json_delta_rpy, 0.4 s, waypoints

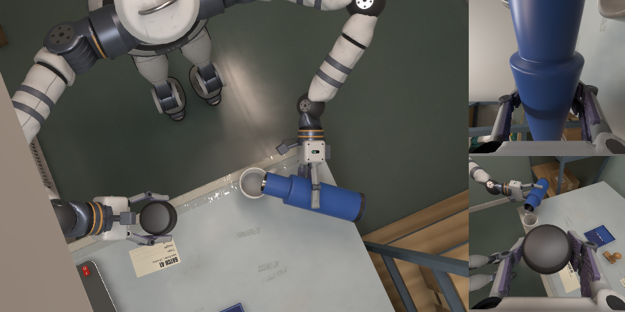R 499 -170 316, 28 65 -71, 92 -40 0, 70. L 594 162 136, 90 -39 -18, -22 -5 -97, 71. Camera 563 -15 1378, -11 4 -99, 40 92 -1

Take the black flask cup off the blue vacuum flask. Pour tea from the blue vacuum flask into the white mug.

{"right": {"position": {"x": -0.5, "y": -0.1, "z": 0.4}, "grip": 0.51}, "left": {"position": {"x": -0.8, "y": -0.7, "z": 5.3}, "rotation": {"roll": 3.1, "pitch": -2.6, "yaw": 0.0}, "grip": 0.51}}
